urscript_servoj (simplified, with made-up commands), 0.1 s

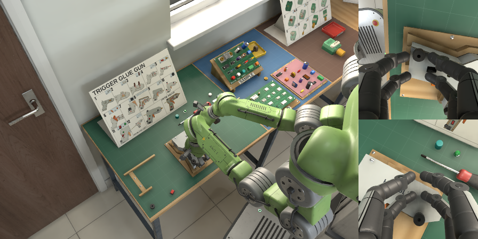R joints -16 -23 64 49 17 -69 111, 574 -57 818, 52 13 -85, 25 -97 0, 6, tips 18 -11 147, 18 10 146, -18 11 147, -18 -11 147. L joints -15 -20 71 42 41 -113 -136, 464 78 812, -1 -7 -100, 99 -14 0, 27, tips 18 22 147, 18 -21 146, -18 -19 146, -18 20 146. Torso joints 736. Base. Camera 122 643 2009, 36 -46 -81, -80 -61 0
right: servoj([-0.2862, -0.3932, 1.1125, 0.8627, 0.3048, -1.1959, 1.9362])
right: rq_move(244)
right: set_thumb([0.018, -0.011, 0.147])
right: set_index([0.018, 0.010, 0.146])
right: set_middle([-0.018, 0.011, 0.147])
right: set_ring([-0.018, -0.011, 0.147])
left: servoj([-0.2583, -0.3549, 1.2386, 0.7308, 0.7152, -1.9672, -2.3721])
left: rq_move(201)
left: set_thumb([0.018, 0.022, 0.147])
left: set_index([0.018, -0.021, 0.146])
left: set_middle([-0.018, -0.019, 0.146])
left: set_ring([-0.018, 0.020, 0.146])
set_torso([0.736])
set_base([0.000, 0.000, 0.0000])

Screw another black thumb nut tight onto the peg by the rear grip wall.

right: servoj([-0.2863, -0.3876, 1.1015, 0.8553, 0.2985, -1.1867, 1.9340])
right: set_index([0.018, 0.011, 0.146])
right: set_middle([-0.018, 0.012, 0.148])
right: set_ring([-0.018, -0.015, 0.148])
left: servoj([-0.2545, -0.3634, 1.2365, 0.7440, 0.7080, -1.9552, -2.3827])
left: rq_move(229)
left: set_thumb([0.018, 0.017, 0.147])
left: set_index([0.018, -0.012, 0.147])
left: set_middle([-0.018, -0.016, 0.146])
left: set_ring([-0.018, 0.016, 0.147])
set_base([0.000, 0.000, -0.0001])
